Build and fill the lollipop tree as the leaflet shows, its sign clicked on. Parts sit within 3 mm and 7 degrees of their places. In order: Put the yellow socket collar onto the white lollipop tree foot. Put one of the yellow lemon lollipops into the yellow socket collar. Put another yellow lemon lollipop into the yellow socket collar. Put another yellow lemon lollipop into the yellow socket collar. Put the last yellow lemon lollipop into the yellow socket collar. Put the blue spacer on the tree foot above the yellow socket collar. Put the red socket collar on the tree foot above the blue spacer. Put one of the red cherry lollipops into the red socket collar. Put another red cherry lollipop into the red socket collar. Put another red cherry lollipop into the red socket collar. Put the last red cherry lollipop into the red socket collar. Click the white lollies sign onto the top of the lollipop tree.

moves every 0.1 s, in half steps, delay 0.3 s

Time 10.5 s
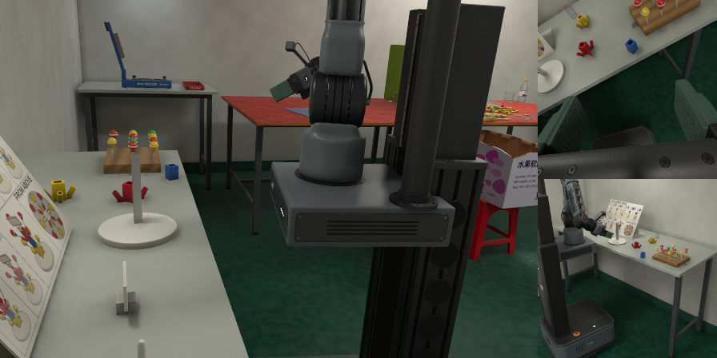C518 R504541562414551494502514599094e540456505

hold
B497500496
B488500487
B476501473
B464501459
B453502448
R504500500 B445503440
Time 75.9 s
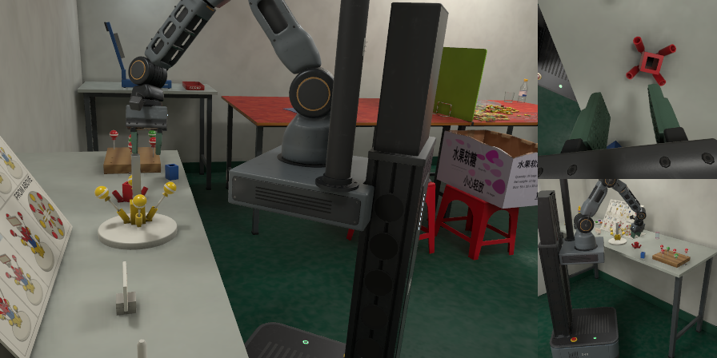C518 R428575521499593464400497496044e485467529

R515508562490550502500
R515508560490550502500
R515508562490550504500
R513508564490550504500
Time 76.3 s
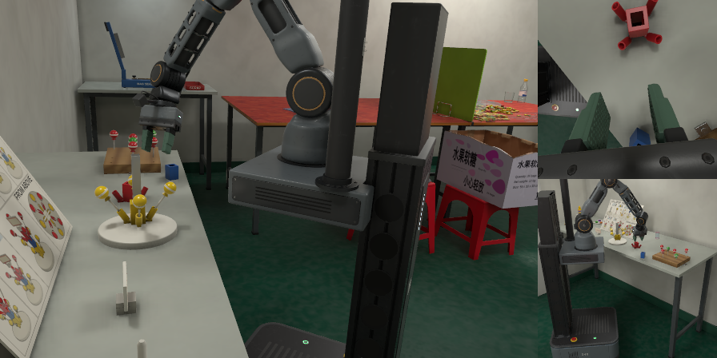C518 R430577533487590459404498527044e488466536

R513510564492548506500
R513514558492544506500
R511520548494538504500
R505526530496524502500
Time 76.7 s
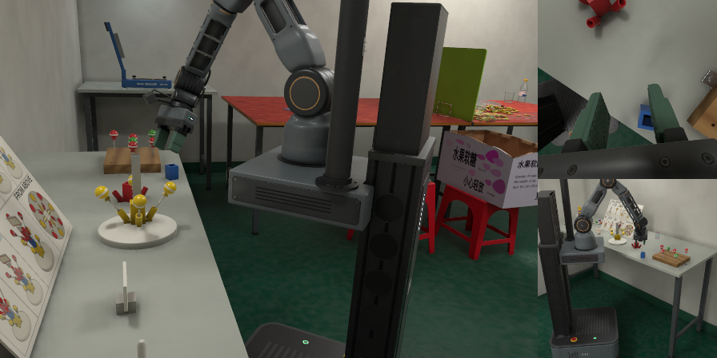C518 R433578547469586460421500561044e492466543

R502528512
R500518502
hold
hold
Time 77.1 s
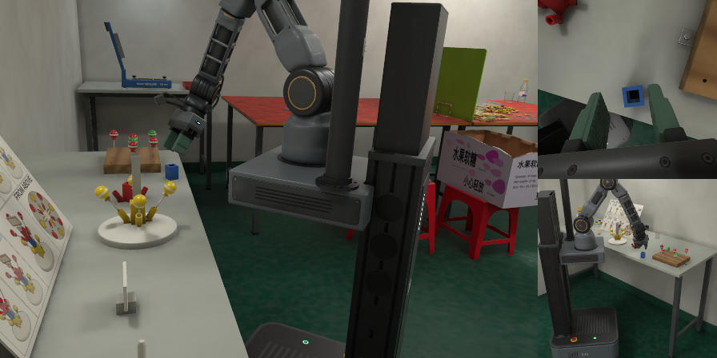C518 R435583556458584465436501577044e491469548

hold
R500510500
R498524500500502500500
R496542500
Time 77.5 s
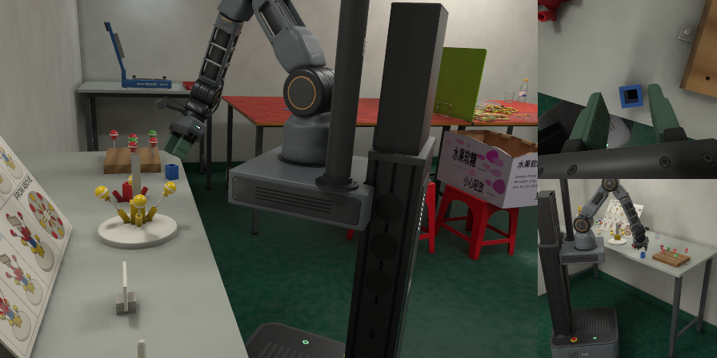C518 R435584556458584465436500577044e490469548

R494550500
R496544500
R498530500
R500514500
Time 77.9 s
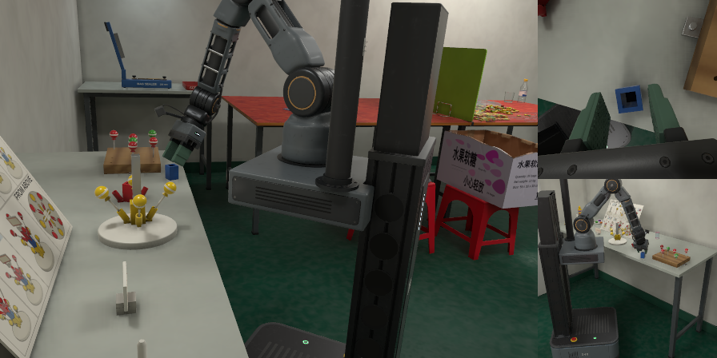C518 R434592556458584465437501577044e485474551

R500504500
hold
hold
R500500500502500500479
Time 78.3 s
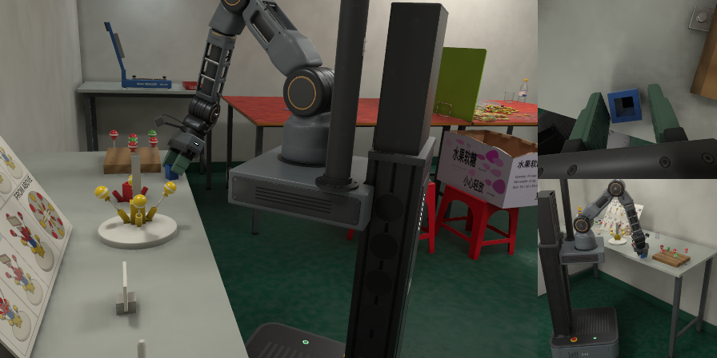C518 R434596556458584465437501577044e483477553

hold
hold
hold
hold
hold
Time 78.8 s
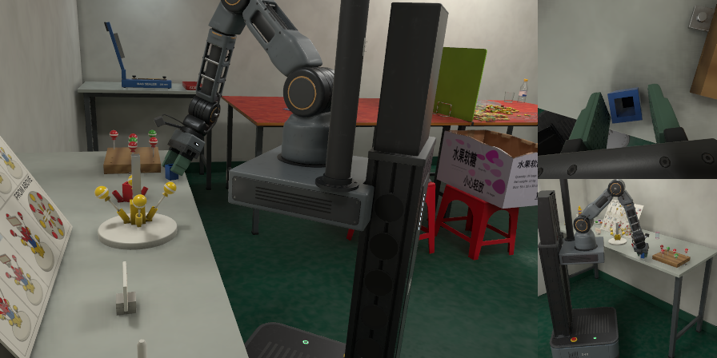C518 R434596556458584466437500577031e483477553

hold
R500500500498500500495
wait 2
R500488500
R500474496
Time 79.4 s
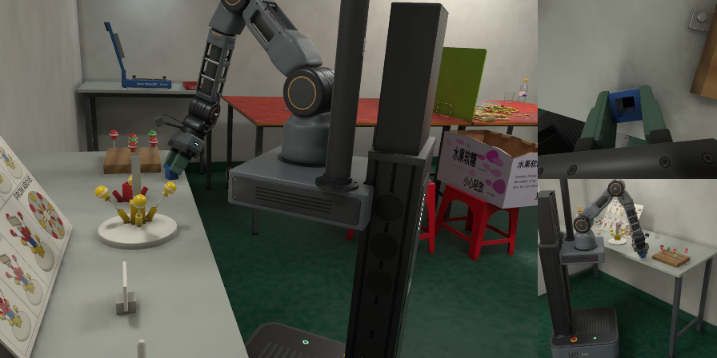C518 R434596556458584465437500577028e483477553

R494458480500492500500
R487446458500482500500
R476444429500470500500
R470446403500460500500
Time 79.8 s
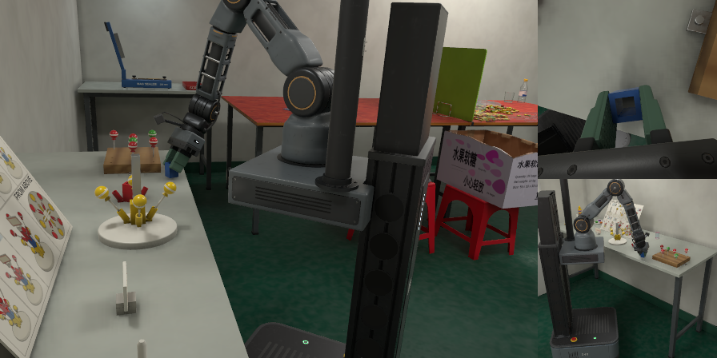C518 R434593555458584465436500577028e485473550

R471446387500454500500
R475442381498452502500
R485440378498450502500
R495440376498448500500
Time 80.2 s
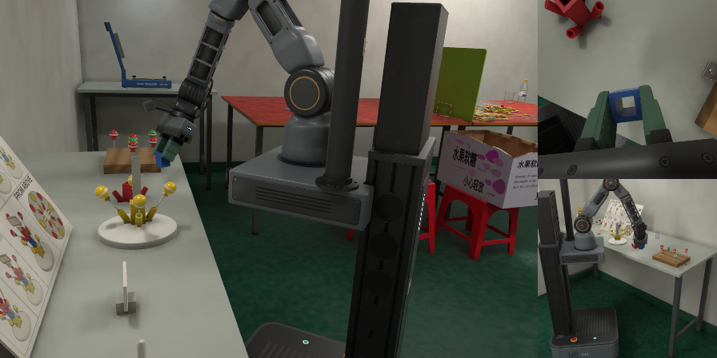C518 R429581538468584457420500560028e487467538

R505440376498450500500
R511440378498450500500
R517440378498450500500
R521440378498450500500
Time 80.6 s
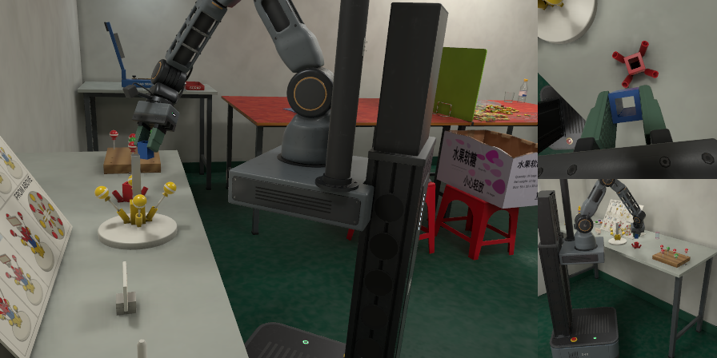C518 R426569512485584448404500527028e491463526

R521442382498454500500
R520446392498458500500
R518458408498462498500
R514474428498470498500
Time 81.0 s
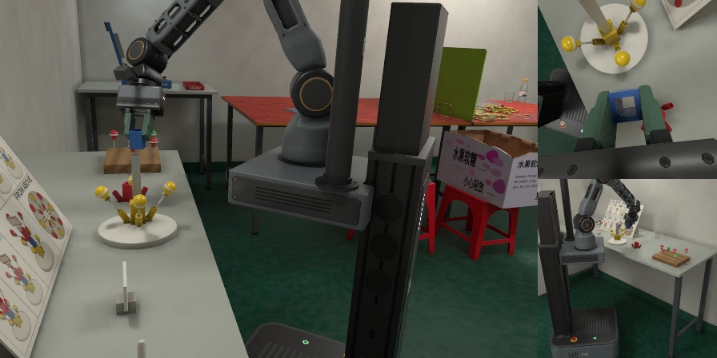C518 R431554483506584446401500488028e495461517

R507498456498484500500
R502516480500494500500
R500516496
hold
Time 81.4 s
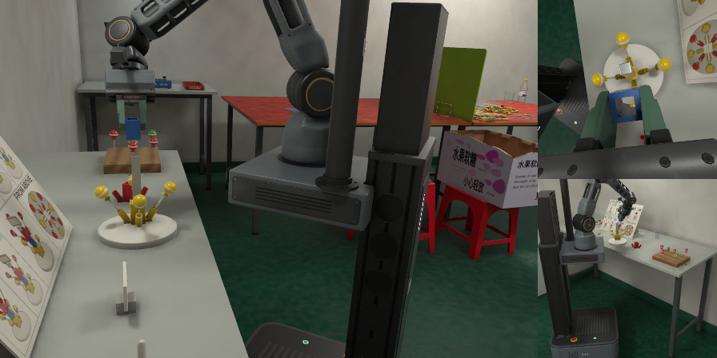C518 R434548468518584449406500467028e494462511

hold
hold
R500500500
R502502496
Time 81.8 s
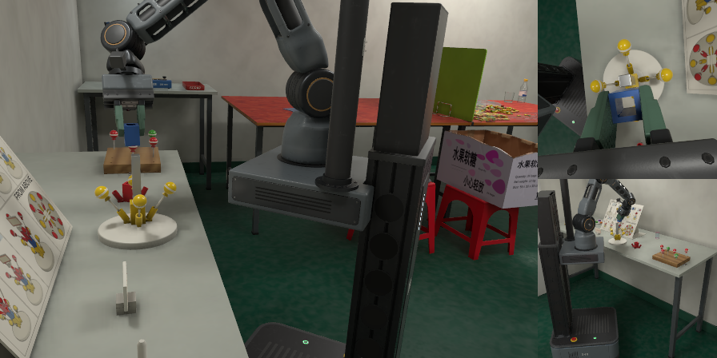C518 R434551467519584449406500466028e493463511

R504502492
R504504490500500502500
R504504492
R504502492
R504502492
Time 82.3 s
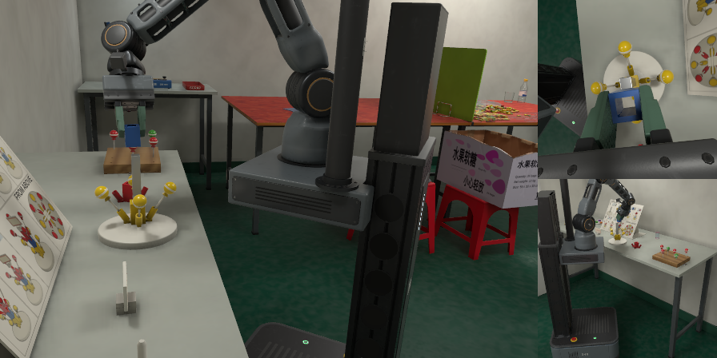C518 R435552465518584449406500466028e493463510

R504504492
R506504490
R506504490
R504504492
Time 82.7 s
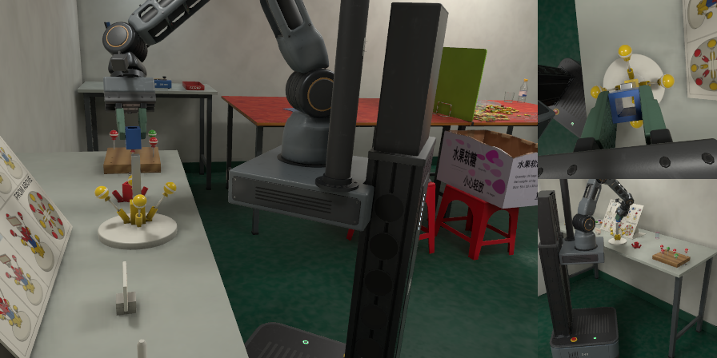C518 R435552464518584449406500466028e493463510

R504504494
R504506494
R502508496500500502500
R500510498
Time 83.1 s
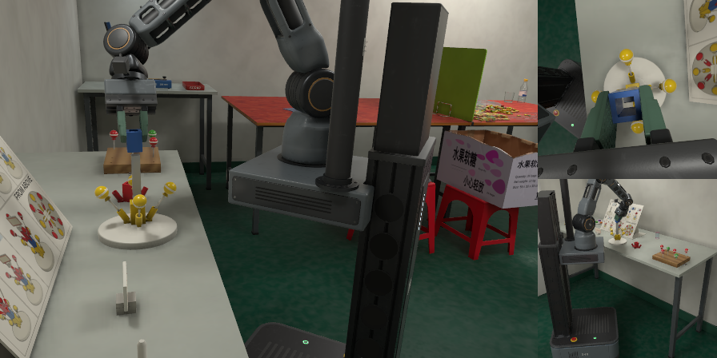C518 R436553462518584449406500466028e493463509

R500510500
R500510500
R500510500
hold
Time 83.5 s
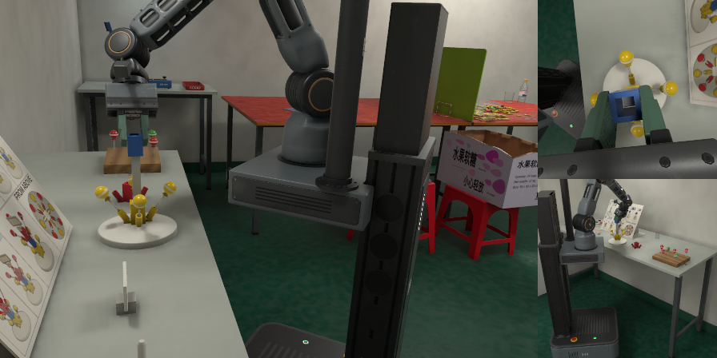C518 R437555461517584449406499466028e493463508

R500502500
hold
hold
R500510500
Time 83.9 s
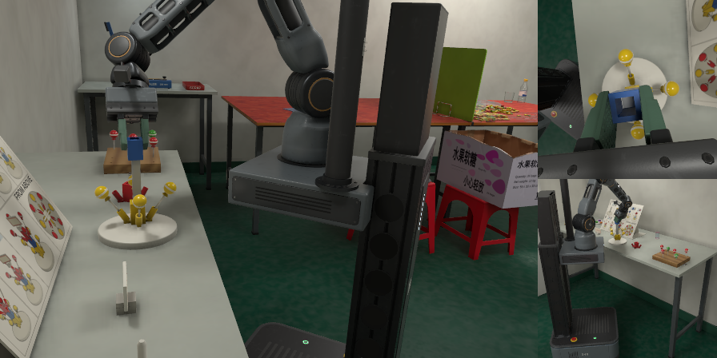C518 R437557461517584449406499466028e492463508

R500520500
R500538500
R500550500
R500560500
R500560500
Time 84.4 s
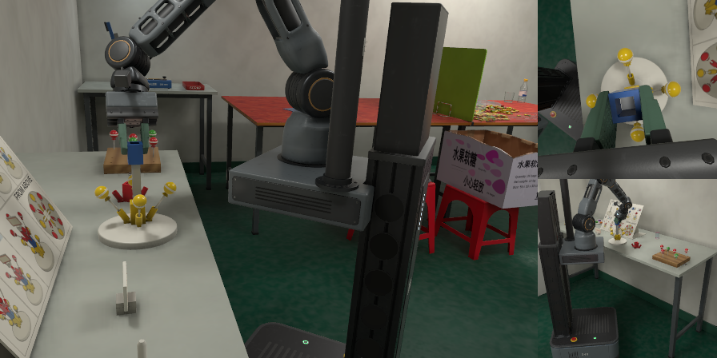C518 R437561461517584449406499466028e490465507

R500556500
R500548500
R500534500
R500522500
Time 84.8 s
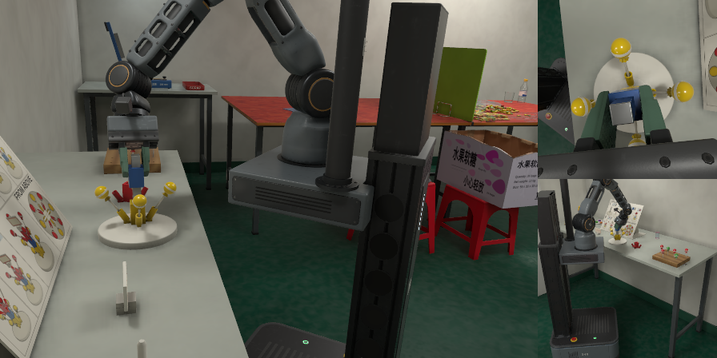C518 R437573461517584449406499466028e483470505

R500510500
hold
hold
R500500500500500500512
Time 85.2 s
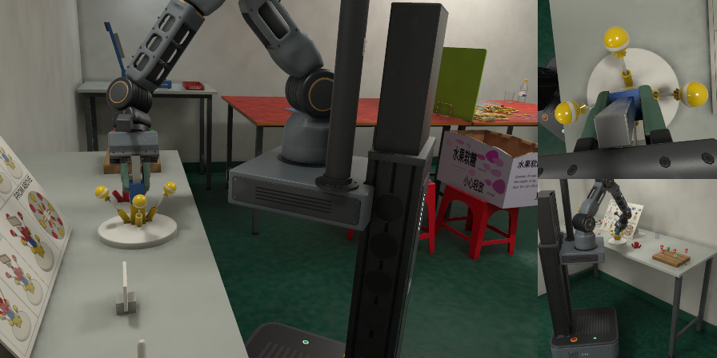C518 R437579461517584449406499466028e480472504

hold
hold
hold
hold
hold
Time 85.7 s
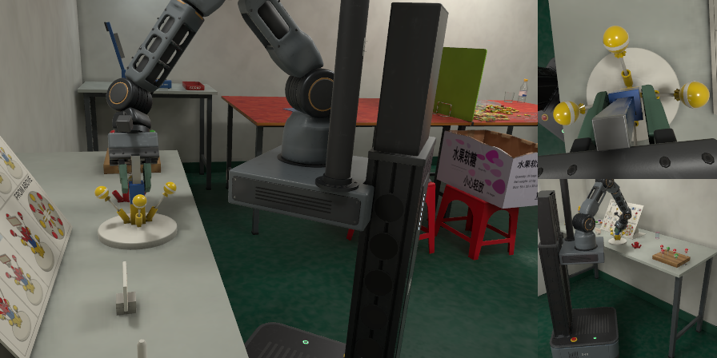C518 R437579461517584449406499466040e480472504

R500488508
R496478518500502500500
R487468538500508500500
R477464557502514500500
R468472577502524500500
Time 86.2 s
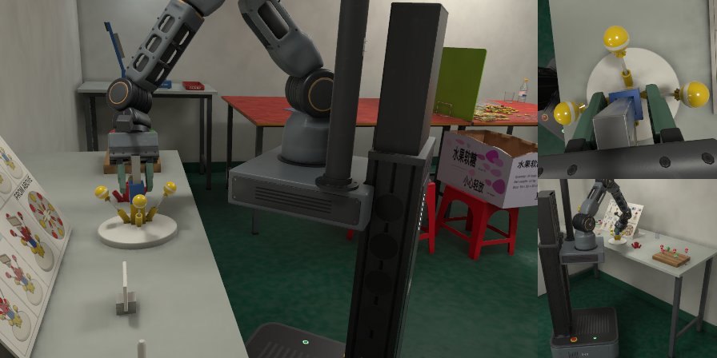C518 R436577462517584449406499466040e481471505

R464484591502532500500
R462494597504536498500
R460496597504538498500
R460502597504538500500
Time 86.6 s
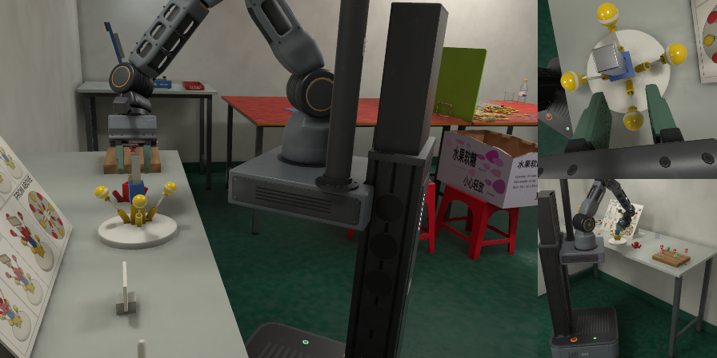C518 R431571475510585448402499479040e484468513

R462512595504536500500
R470534575504528500500
R479554552502520500500
R489552526502510500500
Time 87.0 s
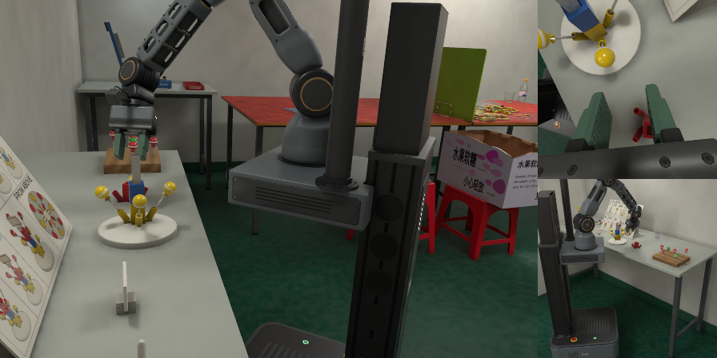C518 R423571496496586449400500507040e483468522

R496536510
R500518502
R500506500
hold
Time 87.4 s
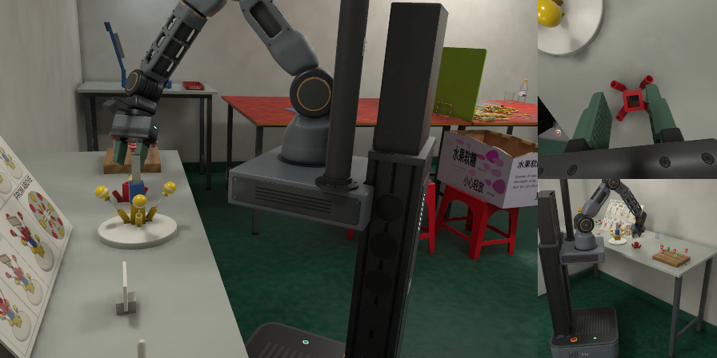C518 R419581506491587451402500519040e477472525

hold
hold
R500512500
R500524498
R498540496500502500500
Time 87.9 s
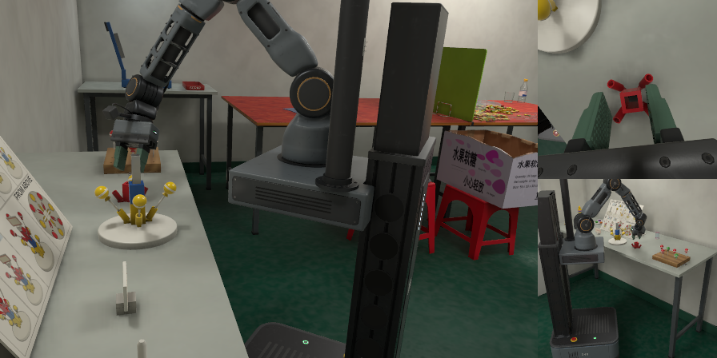C518 R419582506490587451402500519040e477473525

R496550496
R498544498
R500530500
R500514500
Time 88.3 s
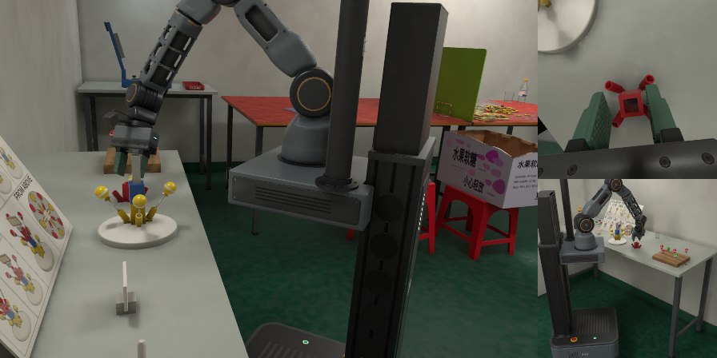C518 R419588505490587451402500520040e472477525

R500506500
hold
hold
R500498500500500500484
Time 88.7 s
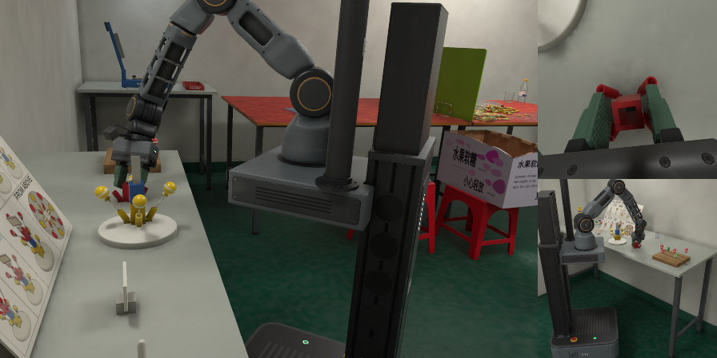C518 R418594505490587451402500520040e470480526

hold
hold
hold
hold
hold
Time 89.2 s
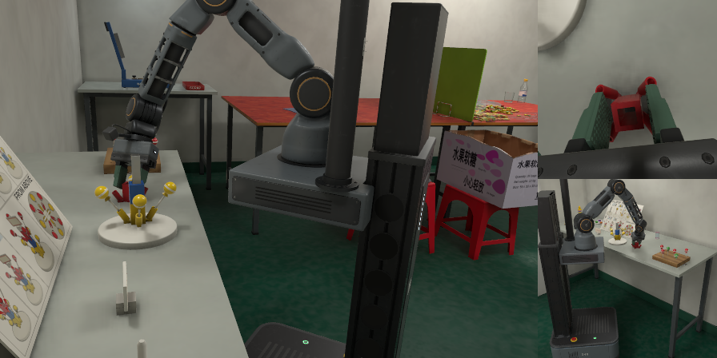C518 R418594505490587451402500520036e470480526

hold
R500500500500500500495
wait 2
R500488500
R502474498
R506450490500496500500
R511434476500490500500
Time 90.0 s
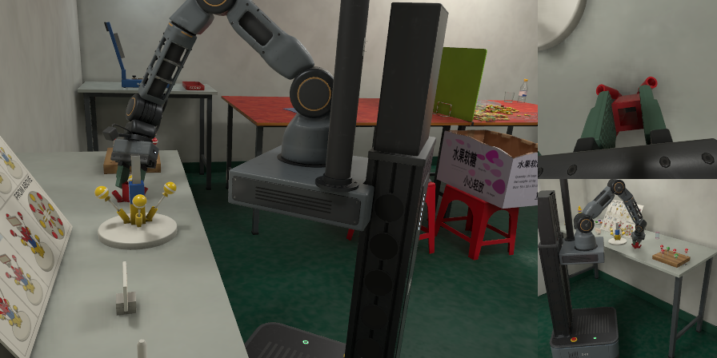C518 R418594505490587451402500520028e470479526

R517424454500482500500
R525422439500476498500
R530424429498474498500
R532424425498472500500
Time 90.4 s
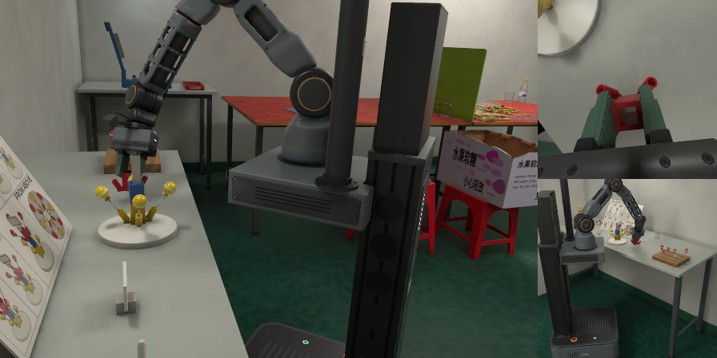C518 R420582502492587451401499515028e478472522

R532426425500470500500
R530426425500470500500
R530426427498472500500
R530428429498472498500
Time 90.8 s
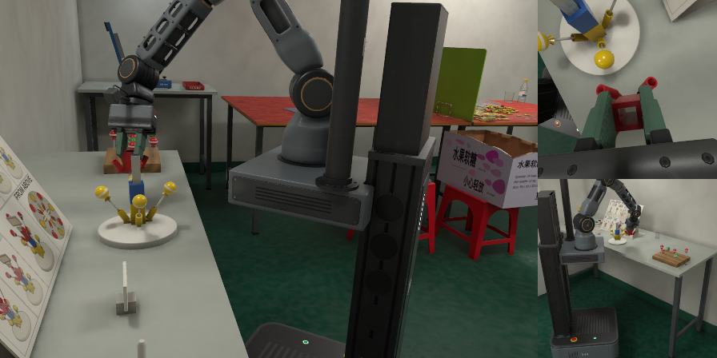C518 R426566486502587450400500495028e489464516

R527440435500474498500
R521456444500478500500
R513486464498486500500
R506510486
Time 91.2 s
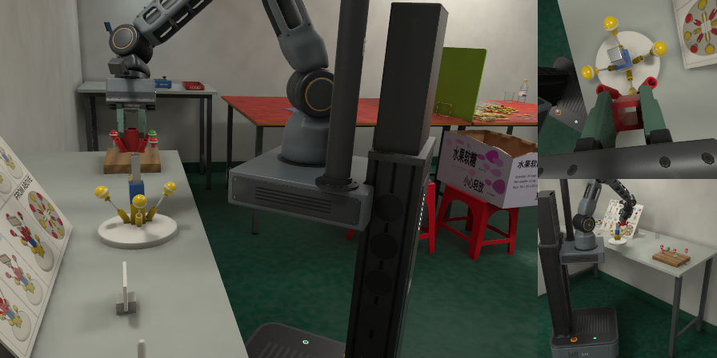C518 R433550471513587452403500474028e496461512

R502514498
R500506500
hold
hold
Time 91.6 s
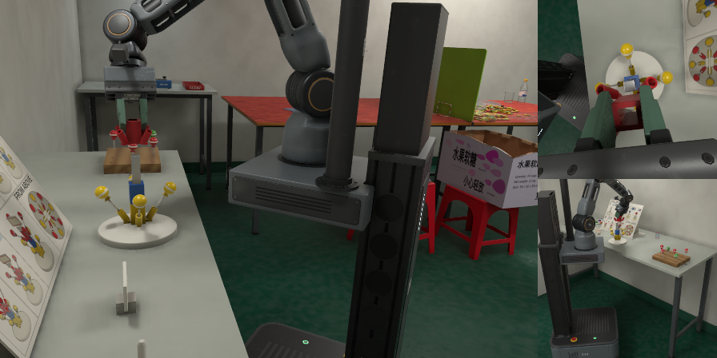C518 R436548464517587453406500466028e496461510

hold
R502500498
R502502494
R504504490
R504504490
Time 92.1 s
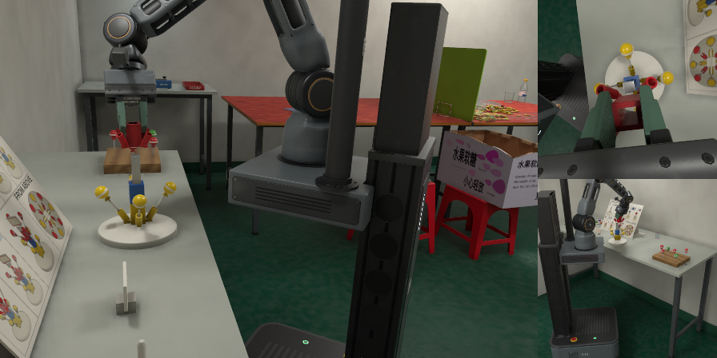C518 R436549464517587453406500466028e496461510

R504504490
R504504490
R504504490
R502502490498498502500
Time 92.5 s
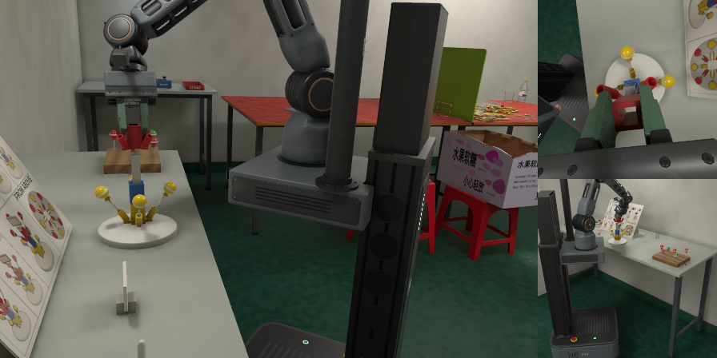C518 R436549462517587453406500466028e496461509

R502504492
R504506492
R504508494
R502508496
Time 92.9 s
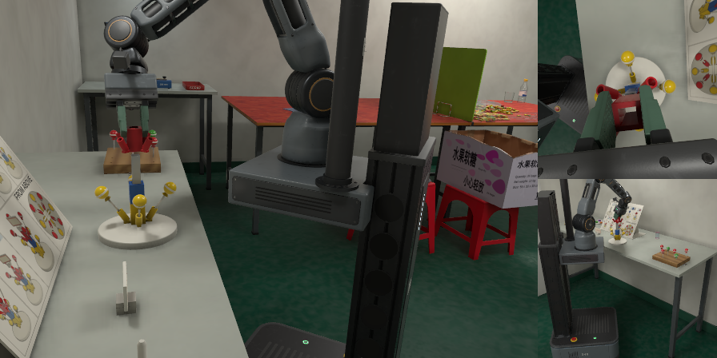C518 R437550460517586452406499466028e496462508

R500510498
R500510498
R500510500
R500510500
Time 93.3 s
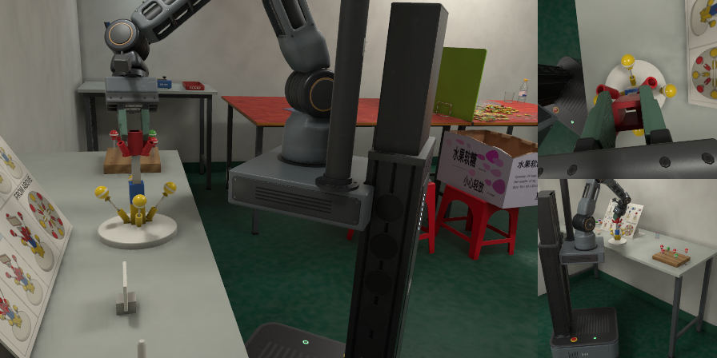C518 R438552459517586452406499466028e495462508

hold
R500502500
hold
hold
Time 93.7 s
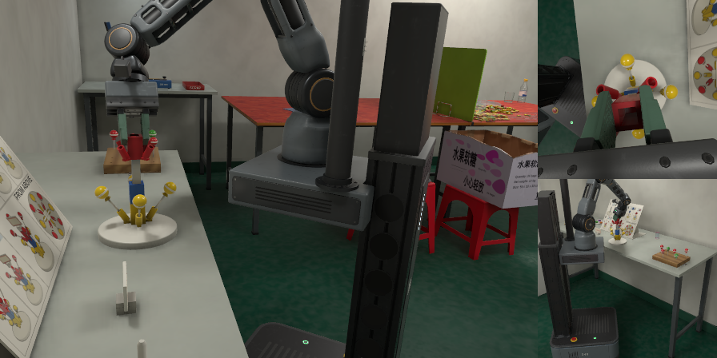C518 R438554459517586452406499466028e494463507

R500512500
R500526500
R500542500
R500550500
R500546500
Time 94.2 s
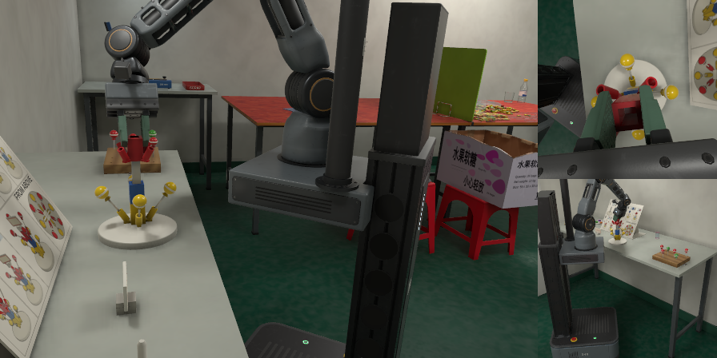C518 R438556459517586452406499466028e493463507

R500530502
R500514502
hold
hold
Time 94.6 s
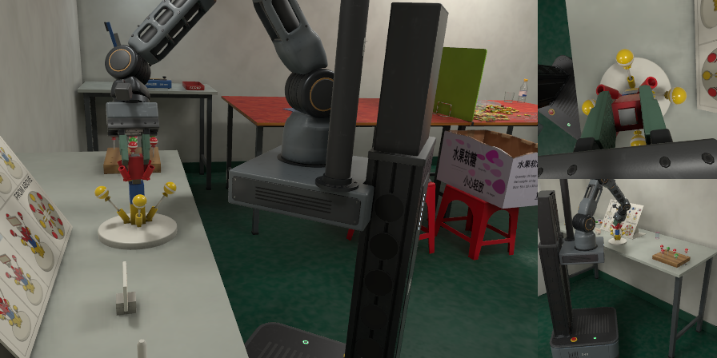C518 R438565459517586452406499465028e488466505

R500502500500500500512
hold
hold
hold
hold
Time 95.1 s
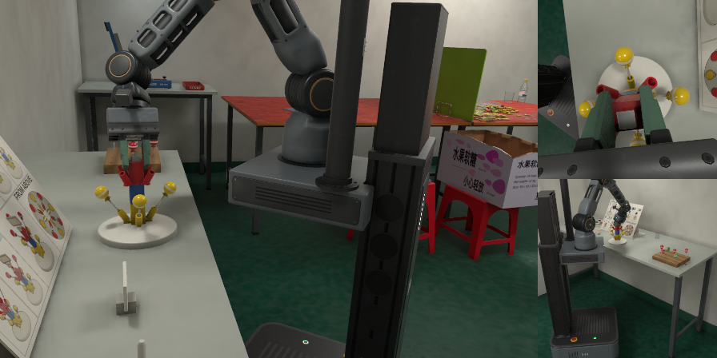C518 R438566459517586452406499466028e488466505

hold
hold
R500498500
hold
hold
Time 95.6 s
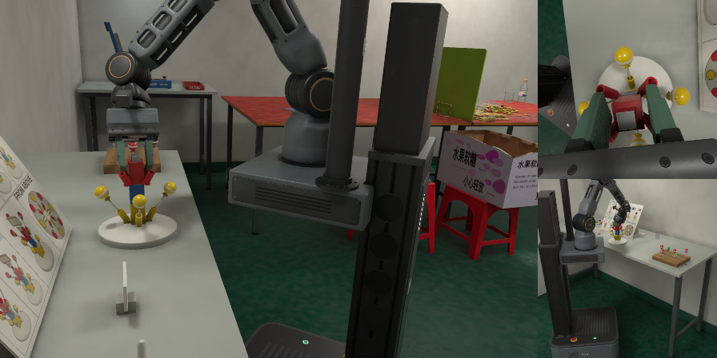C518 R437567459517586452406499466040e488467505

hold
R498490506
R496478514500502500500
R489470534500508500500
R481470554500518500500
R472482577500532500500
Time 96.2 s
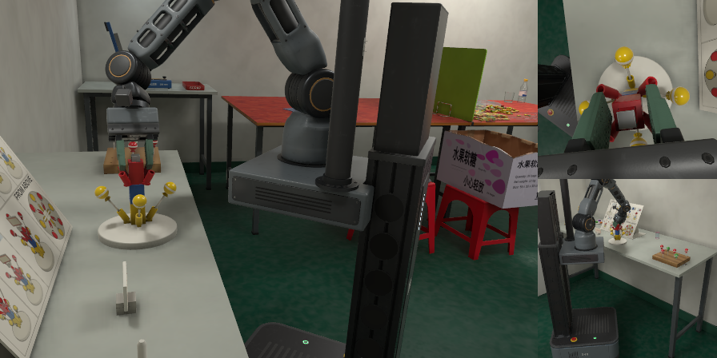C518 R437565460517586452406499466040e489466506

R468498593502542500500
R464510599502548498500
R464510599502550500500
R464510601502550500500
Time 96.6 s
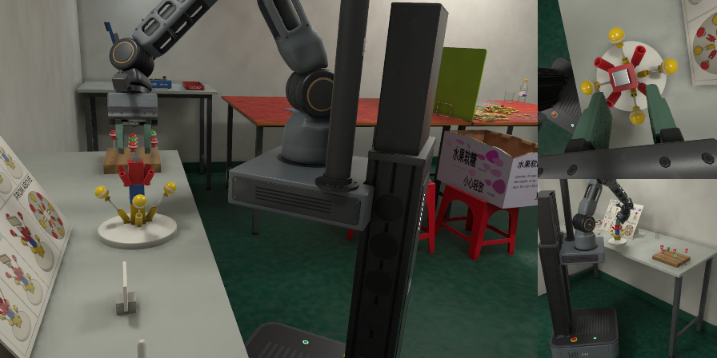C518 R433560473508586450402499482040e492463513

R464510603502550500500
R462510603502550500500
R462510607502552498500
R464510609502552498500
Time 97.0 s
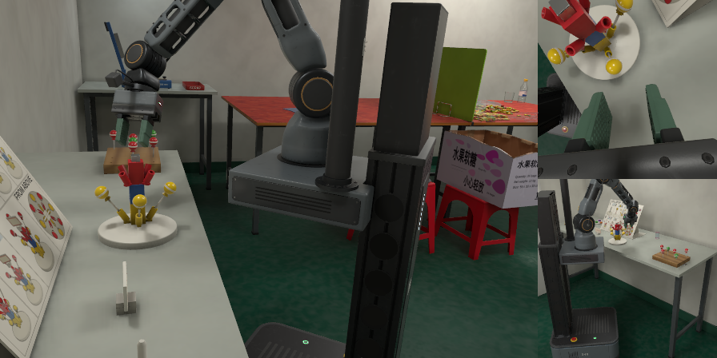C518 R425562494490587451402500518040e492462521

R464510607502550500500
R462510609502550500500
R459512613502550500500
R459512617502550498500
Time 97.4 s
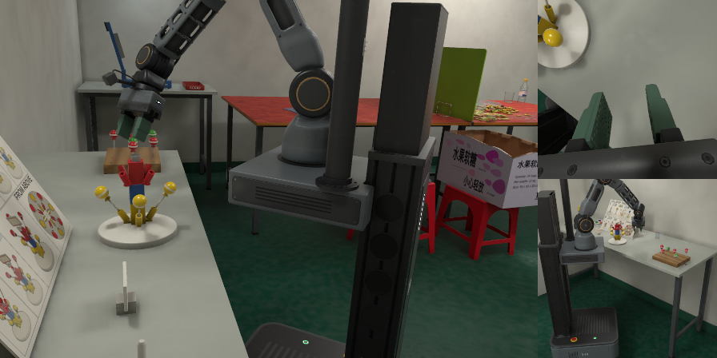C518 R417564517474587458415500553040e491463528

R459512621502550498500
R461510619502548500500
R461512615502546500500
R468518595502538498500
